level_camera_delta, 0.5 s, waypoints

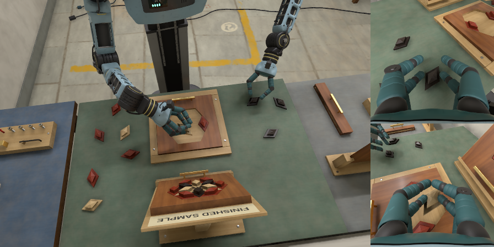R -27 727 399, 80 58 -16, -19 0 -98, 0, tips 19 -9 128, 19 6 127, -19 18 131, -19 -17 131. L 262 770 564, -34 60 -72, -90 0 43, 32, tips 19 24 131, 19 -24 131, -19 -24 131, -19 24 131. Base. Camera 1653, -4 87 49, 100 4 0

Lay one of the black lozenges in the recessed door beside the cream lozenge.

R540525534500466500501t500500500i500500500m500489496r500513495 L500500500500500500501t500500500i500500500m500499500r500499500 B500500500
